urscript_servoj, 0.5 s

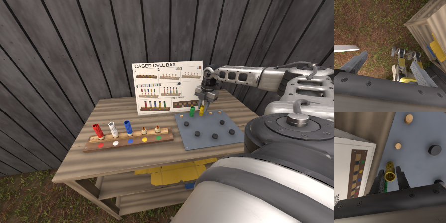R joints 70 93 -79 88 -89 80 -93, 334 -566 52, 0 0 -100, -100 3 0, 28. L joints -4 127 25 107 131 -95 29, 340 331 318, 0 0 -100, 0 -100 0, 110. Torso joints 409. Base. Head -44 38. Camera 102 -60 436, 57 -54 -62, -69 -72 0
servoj([1.2132, 1.6315, -1.3795, 1.5433, -1.5458, 1.4041, -1.6289]) # right
rq_move(189) # right
servoj([-0.0742, 2.2173, 0.4407, 1.8645, 2.2870, -1.6576, 0.4994]) # left
rq_move(0) # left
set_torso([0.409])
set_base([0.000, 0.000, 0.0000])
set_head([-0.7661, 0.6691])

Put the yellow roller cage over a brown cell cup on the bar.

servoj([1.2439, 1.6584, -1.3218, 1.6177, -1.5475, 1.4905, -1.5788]) # right
rq_move(208) # right
set_base([0.000, 0.000, -0.0001])
set_head([-0.7636, 0.6690])
